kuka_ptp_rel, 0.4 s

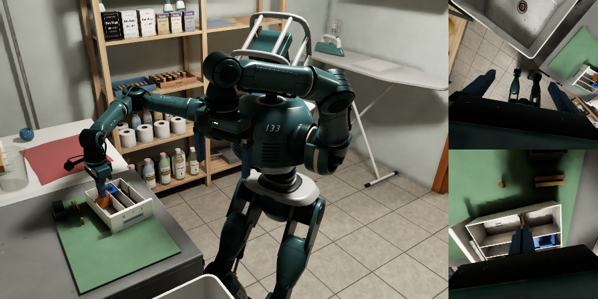R joints 111 72 -115 97 -84 84 38, 442 -412 79, 0 0 -100, -24 -97 -1, 2. L joints 144 11 -132 54 -34 105 -150, 494 138 406, 0 0 -100, 0 -100 0, 110. Torso joints 355. Base. Camera 1072 559 824, -72 -51 -47, -58 81 -1

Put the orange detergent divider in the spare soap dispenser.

R: PTP_REL {A1 -1.07, A2 -0.07, A3 -0.28, A4 -0.09, A5 -0.42, A6 -1.24, A7 -0.01}
R: GRIP(0.2)
L: PTP_REL {A1 -0.08, A2 -0.08, A3 0.00, A4 -0.14, A5 0.00, A6 0.04, A7 -0.03}
